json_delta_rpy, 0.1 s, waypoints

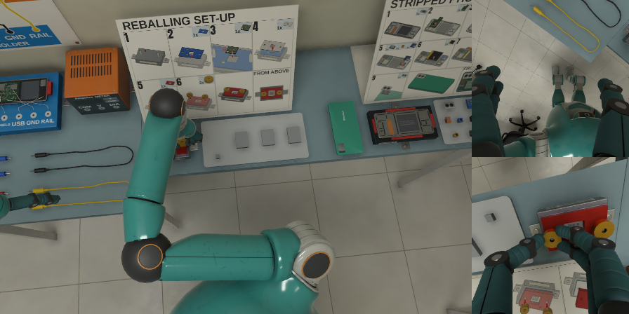R 501 -165 51, 1 0 -100, 62 78 1, 14, tips 0 -16 145, 12 14 146, -12 16 146. L 468 194 274, 0 0 -100, 0 -100 0, 126, tips 0 75 145, 12 -74 147, -12 -74 147. Base. Camera 162 -96 987, 23 -16 -96, -58 -81 0

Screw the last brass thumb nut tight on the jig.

{"right": {"position": {"x": 0.3, "y": -0.5, "z": 1.8}, "rotation": {"roll": 0.4, "pitch": 0.1, "yaw": -39.9}, "grip": 0.00, "thumb": {"thumb_x": 0.0, "thumb_y": 21.7, "thumb_z": -10.8}, "index": {"index_x": 0.0, "index_y": -16.6, "index_z": -6.8}, "middle": {"middle_x": 0.0, "middle_y": -19.6, "middle_z": -7.9}}, "left": {"position": {"x": 0.3, "y": -0.2, "z": -0.5}}, "base": {"forward": 0.0, "left": -0.1, "turn_left": 0.0}}
